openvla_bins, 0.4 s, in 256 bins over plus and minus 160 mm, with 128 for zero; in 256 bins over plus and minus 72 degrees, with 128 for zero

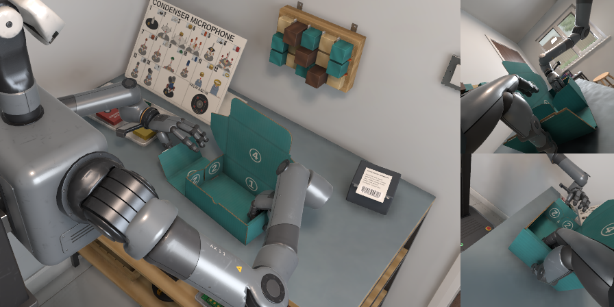R 87 191 1339, -7 74 66, -78 -45 43, 3, tips 17 41 121, 25 62 122, 6 60 124, -14 59 120. L -127 -6 1465, 59 79 19, -62 29 73, 96, tips 17 13 122, 29 -103 124, 6 -107 124, -18 -107 121. Camera 1059, 7 -74 -67

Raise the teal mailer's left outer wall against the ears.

128 128 128 128 128 128 0 128 128 128 128 128 128 128 128 128 128 128 128 157 107 73 124 132 124 255 128 128 128 128 128 128 128 128 128 128 128 128
